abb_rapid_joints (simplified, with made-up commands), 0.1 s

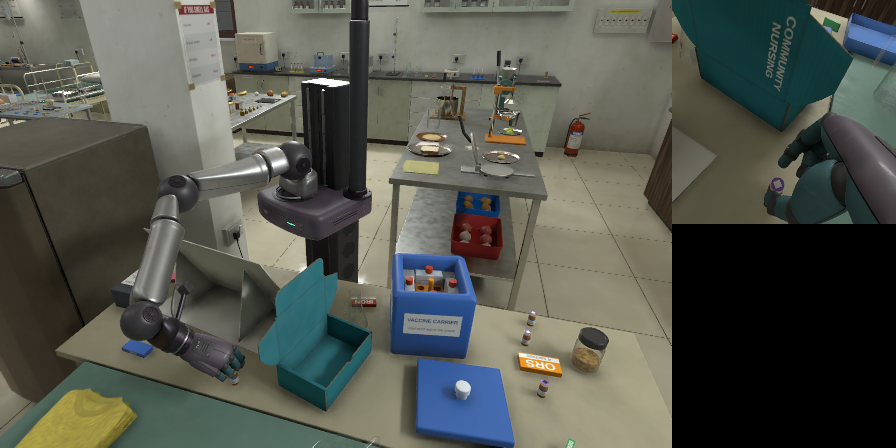R joints 8 91 65 55 -33 81 -75, 500 246 66, -37 -18 -91, -45 90 0, 15, tips 15 26 124, 15 68 125, 6 43 74, -10 40 66, -22 39 60. Torso joints 650. Base. Camera 828 894 793, -64 -60 -47, -68 73 -1
MoveAbsJ [7.6,91.1,64.9,55.4,-32.7,80.8,-75.0], v10, fine, tool0;
g_MoveTo 15.0;
Set_thumb [15.1,25.7,124.3];
Set_index [15.2,68.1,125.5];
Set_middle [6.1,43.2,73.9];
Set_ring [-10.0,40.5,66.0];
Set_little [-21.7,39.4,59.7];
Set_torso [649.6];
Set_base [0.0,0.0,0.0];

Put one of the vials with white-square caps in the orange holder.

MoveAbsJ [7.3,92.1,64.2,54.7,-32.7,79.1,-74.0], v50, fine, tool0;
Set_thumb [14.5,25.9,124.4];
Set_index [14.6,68.4,125.7];
Set_middle [5.9,43.2,73.1];
Set_ring [-10.0,40.5,66.1];
Set_little [-21.5,39.4,59.8];
Set_base [-0.1,0.0,0.0];
